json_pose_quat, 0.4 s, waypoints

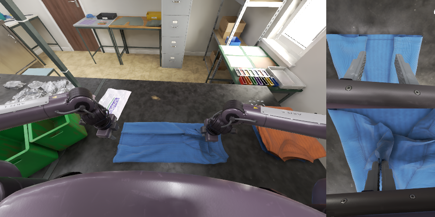R 396 -217 83, 21 0 -98, -98 1 -21, 4. L 352 286 123, 7 0 -100, 100 -1 7, 49. Base. Head 4 54. Camera 128 6 686, 58 4 -81, 7 -100 0
{"right": {"position": [0.396, -0.217, 0.083], "rotation": [0.073, -0.701, 0.706, -0.074], "gripper": 0.004}, "left": {"position": [0.352, 0.286, 0.123], "rotation": [0.026, 0.709, 0.705, 0.025], "gripper": 0.049}, "base": [0.000, 0.000, 0.000], "head": [0.070, 0.941]}

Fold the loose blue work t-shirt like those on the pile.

{"right": {"position": [0.369, -0.222, 0.078], "rotation": [0.100, -0.697, 0.702, -0.104], "gripper": 0.005}, "left": {"position": [0.352, 0.285, 0.123]}}
